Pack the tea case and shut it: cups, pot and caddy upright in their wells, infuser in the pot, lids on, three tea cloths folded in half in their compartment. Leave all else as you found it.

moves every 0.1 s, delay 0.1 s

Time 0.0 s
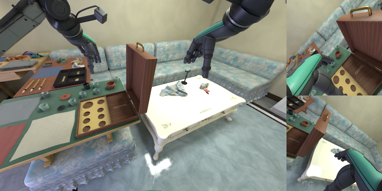C540 R544535329500600499486501599096t515488623i521606624m504606625r487607622l472604602e615528272 L446543350500600500513500401096t515512623i521394624m504394625r487393622l472396602e397536272 E493533

hold
E510501
E535504
E569508
E600512
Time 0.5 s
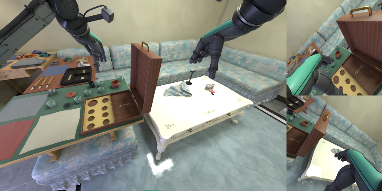C541 R548534327500600499490501600096t515488623i521606624m504606625r487607622l472604602e617528267 L451543352500600500509500400096t515512623i521394624m504394625r487393622l472396602e399536277 E495533

E619514
E620515
E603513
E570509
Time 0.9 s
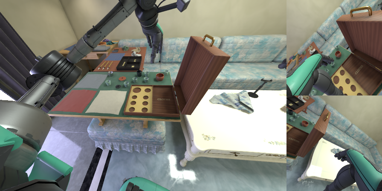C544 R591533290500600499540501591096t515488623i521606624m504606625r487607622l472604602e622527205 L519542360500600500459500409096t515512623i521394624m504394625r487393622l472396602e437535320 E525537

hold
hold
hold
hold
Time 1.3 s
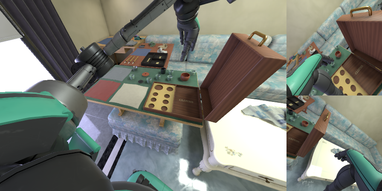C544 R601533273500600499556501583096t515488623i521606624m504606625r487607622l472604602e616526183 L543541355500600500444500417096t515512623i521394624m504394625r487393622l472396602e454535330 E535538

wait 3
E490512
E468538
E443569
E425591
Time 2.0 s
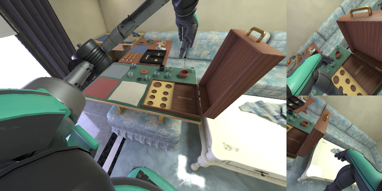C546 R600532275500600499555501584096t515488623i521606624m504606625r487607622l472604602e616526186 L541541356500600500445500417096t515512623i521394624m504394625r487393622l472396602e453534329 E534539

E423593
E439574
hold
hold
